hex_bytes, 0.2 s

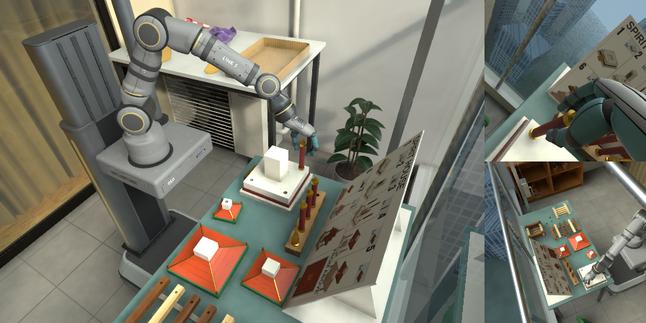R 134 581 708, 1 100 2, 85 0 -52, 29, tips 13 18 105, 18 60 106, 3 60 106. Camera 708, -5 66 75, 100 8 0

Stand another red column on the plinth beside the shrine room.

7F880B648800800800A38800800800800800800800800800
